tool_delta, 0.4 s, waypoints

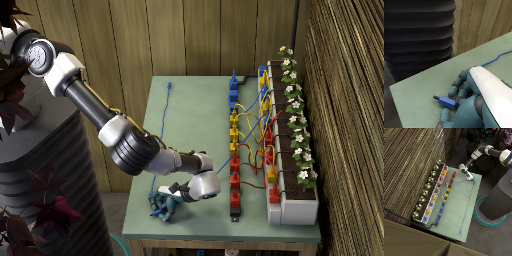R -155 1245 1038, -47 83 -31, -56 0 83, 12, tips 18 28 107, 17 66 108, 7 43 74, -10 40 66, -21 39 60. Base. Camera 1242, -2 65 76, 100 4 0

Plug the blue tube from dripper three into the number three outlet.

R499500502501499500498t499503500i500497500m500500500r500501501l500500500 B500500500
